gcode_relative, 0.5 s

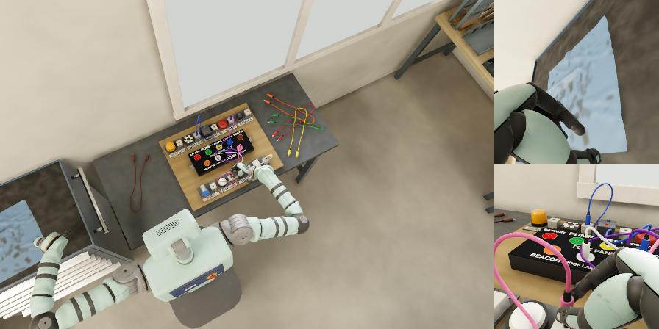R 337 -373 893, 5 68 -73, 100 -4 2, 1, tips 13 30 104, 13 50 106, 6 38 52. L 360 499 1062, -16 20 -97, -77 -64 0, 10, tips 13 -24 104, 13 -56 105, 5 -36 62. Base. Camera -149 -45 2694, 26 -22 -94, -48 -88 7

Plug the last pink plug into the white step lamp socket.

T1 G91 G1 X-1.2 Y0.5 Z-6.6 A0.0 B0.0 C0.0 S0.0
